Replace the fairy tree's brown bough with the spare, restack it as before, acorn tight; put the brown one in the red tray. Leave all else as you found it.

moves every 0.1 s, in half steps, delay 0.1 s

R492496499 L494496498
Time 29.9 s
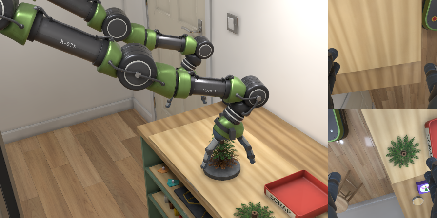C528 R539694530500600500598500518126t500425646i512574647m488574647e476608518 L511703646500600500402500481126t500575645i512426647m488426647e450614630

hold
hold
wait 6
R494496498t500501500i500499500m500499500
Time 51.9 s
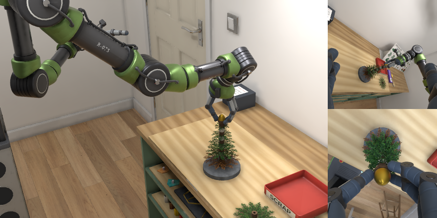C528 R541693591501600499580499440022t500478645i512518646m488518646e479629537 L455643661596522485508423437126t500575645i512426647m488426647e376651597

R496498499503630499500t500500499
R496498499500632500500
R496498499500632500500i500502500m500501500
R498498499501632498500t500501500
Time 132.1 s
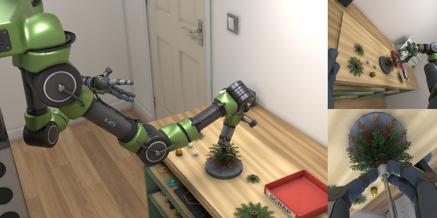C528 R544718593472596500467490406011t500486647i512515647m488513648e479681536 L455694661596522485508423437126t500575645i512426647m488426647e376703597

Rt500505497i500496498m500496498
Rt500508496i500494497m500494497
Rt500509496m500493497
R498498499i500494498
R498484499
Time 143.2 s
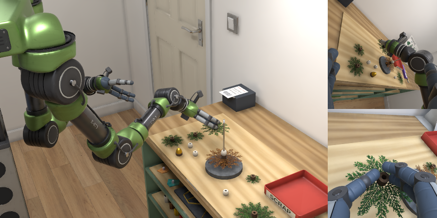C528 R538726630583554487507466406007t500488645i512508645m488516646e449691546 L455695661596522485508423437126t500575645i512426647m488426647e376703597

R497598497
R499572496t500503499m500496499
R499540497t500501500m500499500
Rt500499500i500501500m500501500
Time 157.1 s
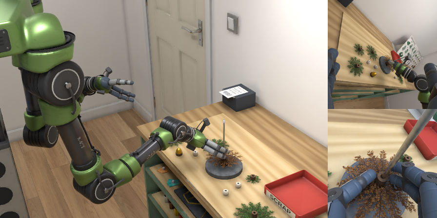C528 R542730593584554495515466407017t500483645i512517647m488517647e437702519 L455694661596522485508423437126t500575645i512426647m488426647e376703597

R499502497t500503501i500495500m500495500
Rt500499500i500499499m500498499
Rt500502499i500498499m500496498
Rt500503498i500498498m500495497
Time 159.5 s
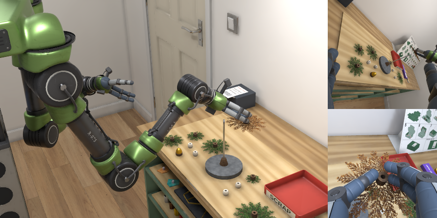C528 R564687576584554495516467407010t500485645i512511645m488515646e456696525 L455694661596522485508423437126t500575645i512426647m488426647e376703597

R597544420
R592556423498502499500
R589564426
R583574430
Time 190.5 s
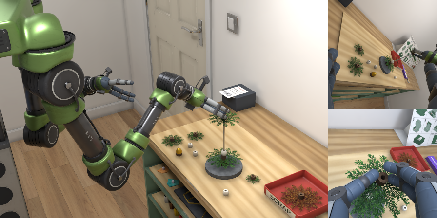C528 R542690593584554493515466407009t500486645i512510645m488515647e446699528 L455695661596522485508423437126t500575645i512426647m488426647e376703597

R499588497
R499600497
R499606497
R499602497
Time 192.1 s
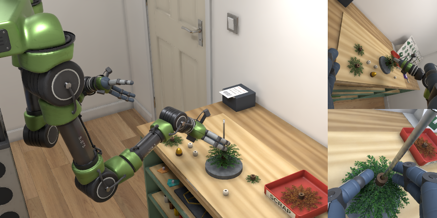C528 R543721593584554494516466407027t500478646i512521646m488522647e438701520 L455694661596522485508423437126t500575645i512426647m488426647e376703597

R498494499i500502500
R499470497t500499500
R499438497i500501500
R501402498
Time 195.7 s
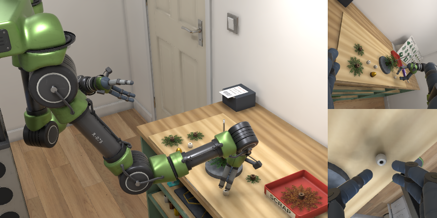C528 R541734554471596500465490407029t500476646i512523646m488523647e468692517 L455694661596522485508423437126t500575645i512426647m488426647e376703597

R498516499
R498534499t500505500i500496500m500495500
R498544499i500495500m500494500
R498540499t500505500m500494500
R498526499t500505500i500495500m500494499
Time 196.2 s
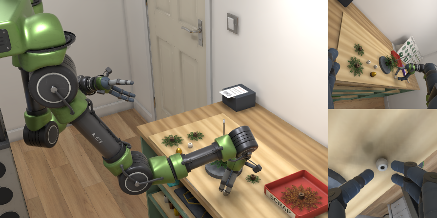C528 R541740554471596500465490407022t500480646i512519646m488519647e467693517 L455694661596522485508423437126t500575645i512426647m488426647e376703597

R498514499t500505500i500495500m500494499
Rt500505500i500495500m500494500
Rt500505500i500495500m500495500
Rt500500499i500495500m500501500
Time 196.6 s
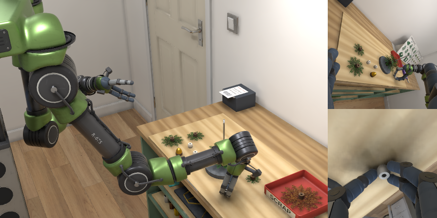C528 R541743554471596500465490407012t500485646i512515647m488513647e467693517 L455694661596522485508423437126t500575645i512426647m488426647e376703597

Rt500503498i500498499m500498498
Rt500507497i500496498m500495498
Ri500497498
hold
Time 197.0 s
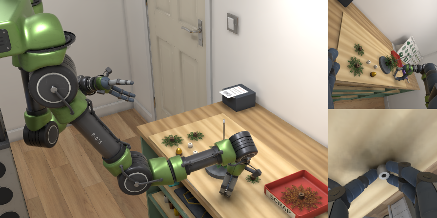C528 R541743554471596500465490407010t500486645i512514647m488513646e467693517 L455694661596522485508423437126t500575645i512426647m488426647e376703597

R498484499
R498460499i500496498
R499428504t500505498i500495498m500494498
R500400513
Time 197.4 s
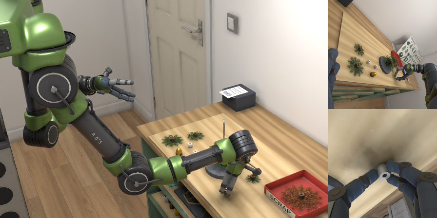C528 R541739554471596500465490407010t500486645i512514646m488513647e468693517 L455694661596522485508423437126t500575645i512426647m488426647e376703597

R500384523
R498378533
R497378537t500506498
R498378542
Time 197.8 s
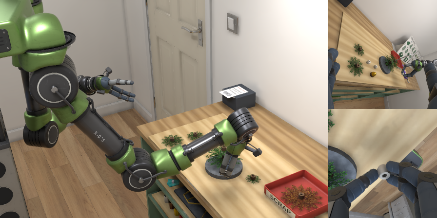C528 R541719559472596500465490407010t500486645i512514646m488513647e472689520 L455694661596522485508423437126t500575645i512426647m488426647e376703597

R497382548500498500500t500505499
R496388558
R495398573
R496412588
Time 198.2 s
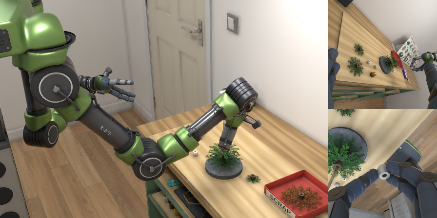C528 R541698568472596500465490407010t500486646i512514646m488513647e480683527 L455694661596522485508423437126t500575645i512426647m488426647e376703597

R496432599500498500500
R497454603
R496474592500498500500
R495486573
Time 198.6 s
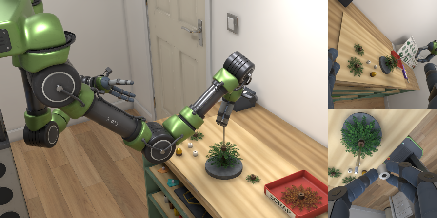C528 R541687586472596499466490406010t500486646i512514646m488513647e485675538 L455695661596522485508423437126t500575645i512426647m488426647e376703597

R496494545
hold
hold
hold
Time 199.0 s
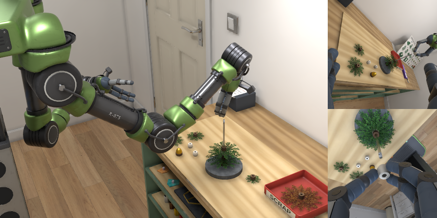C528 R541686594472596499467490406010t500486646i512514646m488513647e485673541 L455694661596522485508423437126t500575645i512426647m488426647e376703597

hold
hold
R508506495502498501500
R518512492
R518518492
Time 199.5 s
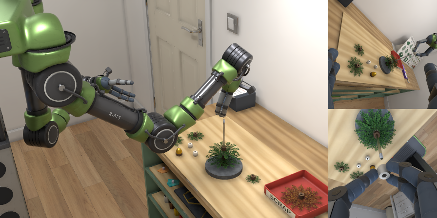C528 R542687593471596500467490406010t500486646i512514646m488513647e486673540 L455694661596522485508423437126t500575645i512426647m488426647e376703597

R508522495
R501532496
R499546497
R498568499
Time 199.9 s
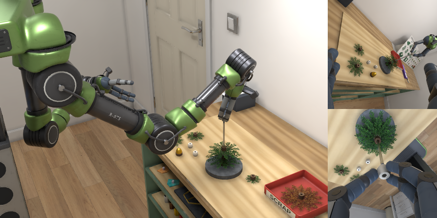C528 R544693593471596500468490406010t500486646i512514646m488513647e485674539 L455694661596522485508423437126t500575645i512426647m488426647e376703597

R498588499
R498602499
R499600497
R499584497
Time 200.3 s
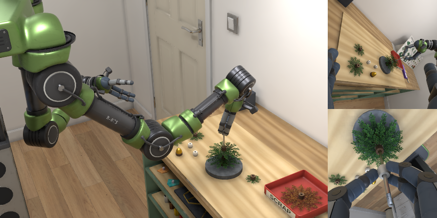C528 R544710593471596500468490406010t500486646i512514646m488513647e481679537 L455694661596522485508423437126t500575645i512426647m488426647e376703597

R499562497t500504498i500497499m500496498
R498536499t500501500i500499500m500499500
R498516499t500499500i500501500m500501500
Rt500498500i500502500m500502500
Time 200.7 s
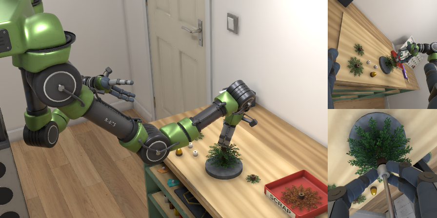C528 R544718593471596500467490406012t500485646i512514646m488513647e479680536 L455694661596522485508423437126t500575645i512426647m488426647e376703597

Rt500497500i500504500m500503500
Rt500496500i500505500m500505500
Rt500492500i500509500m500509500
Ri500505500m500507500
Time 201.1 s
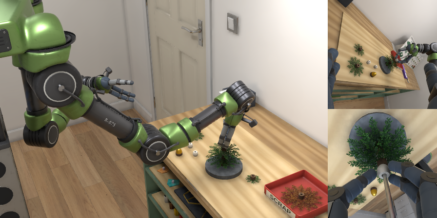C528 R544718593471596500467490406021t500481646i512519646m488518647e479680536 L455694661596522485508423437126t500575645i512426647m488426647e376703597

hold
R499494497t500500499i500499500m500501500
R499470497t500501500i500499500m500499500
R498438499t500501500
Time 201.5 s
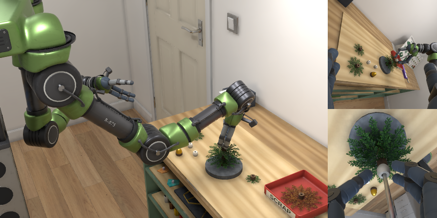C528 R544716593471596500467490406027t500477645i512522646m488522647e480680536 L455694661596522485508423437126t500575645i512426647m488426647e376703597

R500402500
R498382499
R498380499
R496392501500498500500
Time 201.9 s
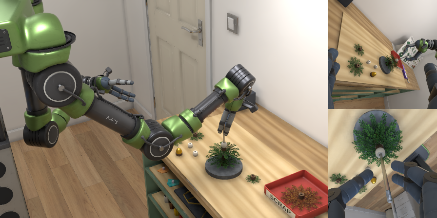C528 R544698593472596500467491406027t500477646i512522646m488521647e483676538 L455694661596522485508423437126t500575645i512426647m488426647e376703597

R488416509
R475440521501496498500
R457468542500494494500
R438496558501492492500
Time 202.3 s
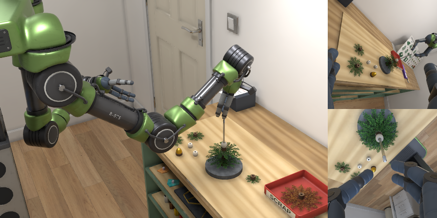C528 R541686597473596500469491405027t500477646i512522646m488521647e485673542 L455694661596522485508423437126t500575645i512426647m488426647e376703597

R425526573502490488500
R419550577503488486500
R418568579503488486500
R419578577502488488500
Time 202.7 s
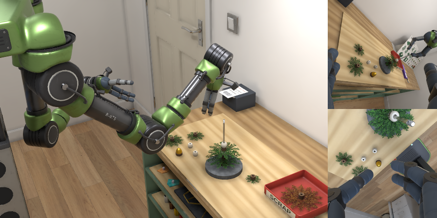C528 R527694610481598499475494403027t500477646i512521646m488521647e474679546 L455694661596522485508423437126t500575645i512426647m488426647e376703597

R421582576502490488500
R421582576503490486500
R422582574503488486500
R422582574503488486500
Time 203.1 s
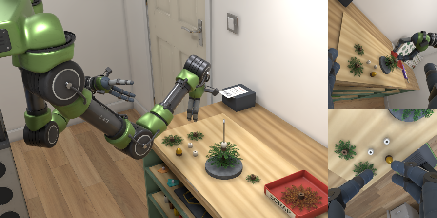C528 R512711627490599499483497402027t500477646i512521646m488521647e463685549 L455695661596522485508423437126t500575645i512426647m488426647e376703597

R422582574502490488500
R422580574502490488500
R429574566504490489500
R439568557504490489500
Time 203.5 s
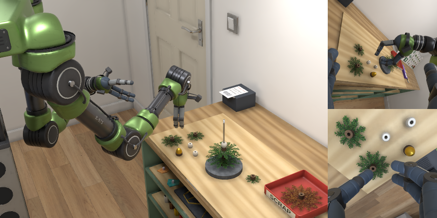C528 R501723639496600499488498401027t500477646i512521646m488521647e454687551 L455695661596522485508423437126t500575645i512426647m488426647e376703597

R459558538
R475548521
R489530507
hold
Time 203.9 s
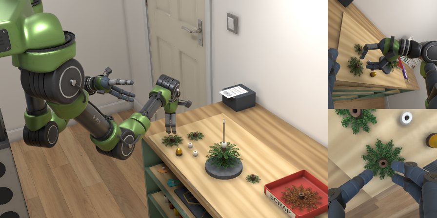C528 R495733644500600500491500400027t500477646i512521646m488521647e451688552 L455695661596522485508423437126t500575645i512426647m488426647e376703597

hold
hold
R499518497
R499536497501500498500t500505500i500496500m500495500
R499546497m500494500
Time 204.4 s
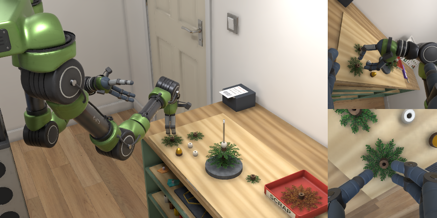C528 R495735644500600500491500400027t500477646i512521646m488521647e451688552 L455695661596522485508423437126t500575645i512426647m488426647e376703597

R501540498t500505500i500496500
R499526497t500505500i500495500m500494500
R499512497t500505500m500494500
R499504497t500505500i500496500m500494500
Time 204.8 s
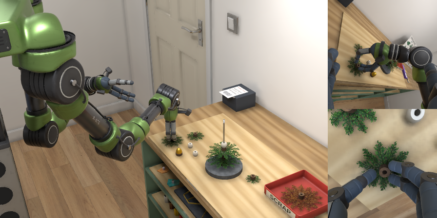C528 R495742644500600500491500400015t500484646i512516646m488515647e450688551 L455695661596522485508423437126t500575645i512426647m488426647e376703597

Rt500505500i500495500m500494500
Rt500501500m500497500
Rt500500499i500495500m500499499
Rt500504498i500499499m500496498
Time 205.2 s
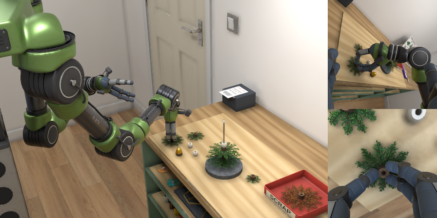C528 R495742644500600500491500400009t500485646i512512647m488511647e451688551 L455695661596522485508423437126t500575645i512426647m488426647e376703597

Rt500508497i500498499m500495498
Rt500509497
Ri500497499
Rt500506498m500494498
R499494497i500496498
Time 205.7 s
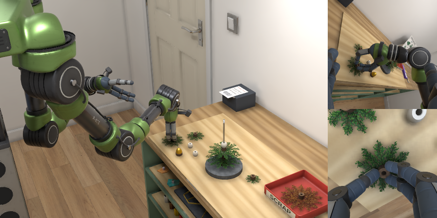C528 R495742644500600500491500400007t500487645i512512647m488511647e451688551 L455695661596522485508423437126t500575645i512426647m488426647e376703597

R499472497
R501444498
R508418490
R518404481501502498500
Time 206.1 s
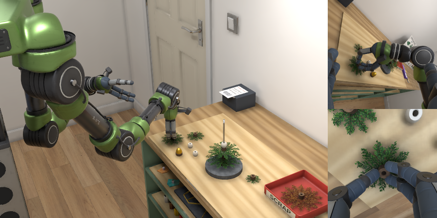C528 R495736644500600500491500400007t500487645i512512646m488511647e451688552 L455695661596522485508423437126t500575645i512426647m488426647e376703597

R531394467500504500500
R539390457500506500500
R546390449500508500500
R550392444500508500500
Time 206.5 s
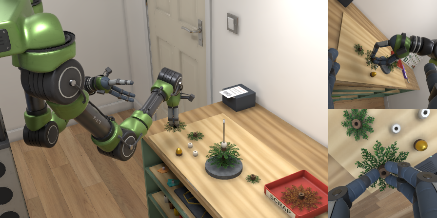C528 R501718638501600501488501401007t500487645i512512646m488511647e454687551 L455695661596522485508423437126t500575645i512426647m488426647e376703597

R556398439499508502500
R561406433499508502500
R567414426498510499500
R571422422498510499500
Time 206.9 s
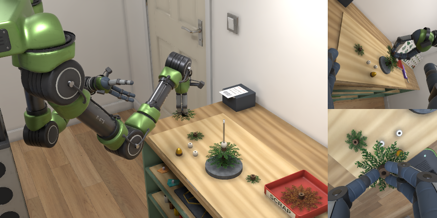C528 R511700628500600501483501401007t500487645i512512646m488511647e461685550 L455695661596522485508423437126t500575645i512426647m488426647e376703597

R577434417498512499500
R580444414499514502500
R584458409500514500500
R585468407500514500500
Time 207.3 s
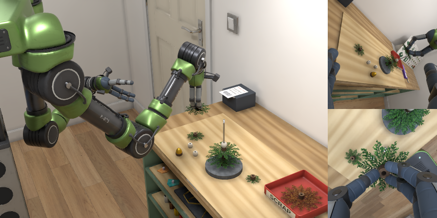C528 R525688613500600501475501403007t500487645i512512646m488511647e470682547 L455695661596522485508423437126t500575645i512426647m488426647e376703597

R581478410500514500500
R575486417500512500500
R560494435498510499500
R543498452498506499500
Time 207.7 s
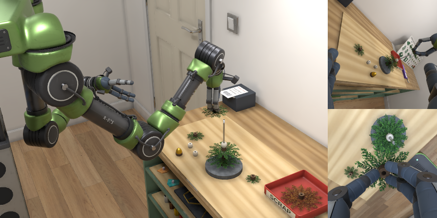C528 R539685597500600501468501405007t500487645i512512646m488511647e476681541 L455694661596522485508423437126t500575645i512426647m488426647e376703597

R523498472
R509498486500502500500
hold
hold
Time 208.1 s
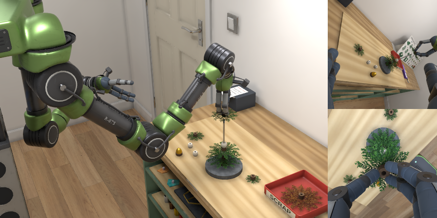C528 R543685593500600500466500406007t500487645i512512646m488511647e478680539 L455694661596522485508423437126t500575645i512426647m488426647e376703597

R496508499
R496520501
R496526501
R496530499
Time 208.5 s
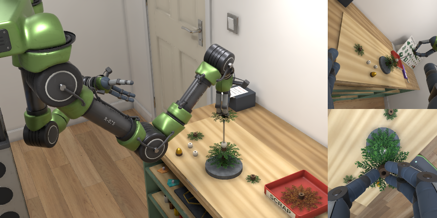C528 R543687593500600500465500406007t500487645i512512646m488511647e477681539 L455694661596522485508423437126t500575645i512426647m488426647e376703597

R498548499
R499570497
R499590497
R499598497
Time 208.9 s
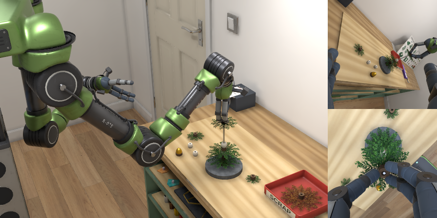C528 R543697593500600500465500406007t500487645i512512646m488511647e473685536 L455694661596522485508423437126t500575645i512426647m488426647e376703597

R498586499
R498566499t500504499i500497499m500496499
R496540499t500501500i500499500m500499500
Rt500499500i500501500m500501500
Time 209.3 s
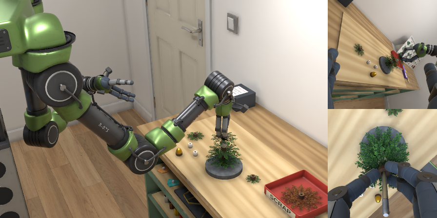C528 R543711593500600500465500406007t500487646i512512646m488511647e469688534 L455694661596522485508423437126t500575645i512426647m488426647e376703597

R499504497t500498500i500502500m500502500
Rt500497500i500504500m500503500
Rt500496500i500505500m500504500
Rt500493499i500508500m500509499
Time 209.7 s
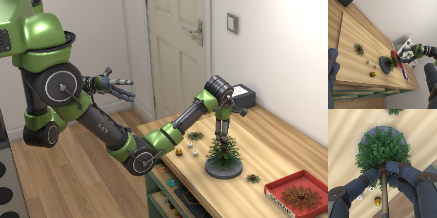C528 R543713593500600500465500406013t500484646i512515646m488513647e468688534 L455694661596522485508423437126t500575645i512426647m488426647e376703597

Ri500505500
hold
R498494499t500497500i500503500m500504500
R498470499
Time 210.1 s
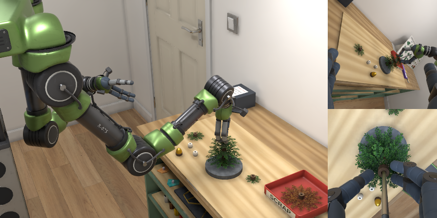C528 R543713593500600500465500406025t500478645i512521646m488521646e468688534 L455694661596522485508423437126t500575645i512426647m488426647e376703597

R498440499
R498406499
R498388499
R496394501
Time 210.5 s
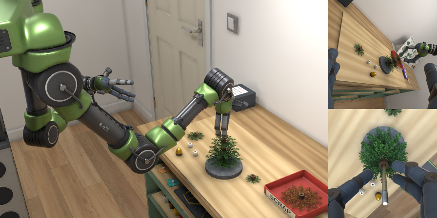C528 R543699593500600500465501406029t500477645i512523646m488523646e472685536 L455694661596522485508423437126t500575645i512426647m488426647e376703597

R492412505500498500500
R482440519500488500500
R471464534500474500500
R456492550500462500500
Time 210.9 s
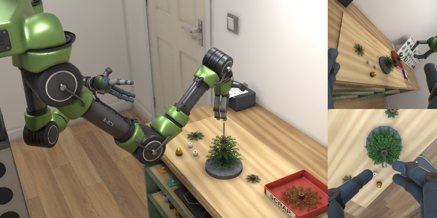C528 R541687595501600501469501405029t500477645i512523646m488523646e476681540 L455694661596522485508423437126t500575645i512426647m488426647e376703597

R448516562500456500500
R446538561500454500500
R449558558500454500500
R452578555500454500500
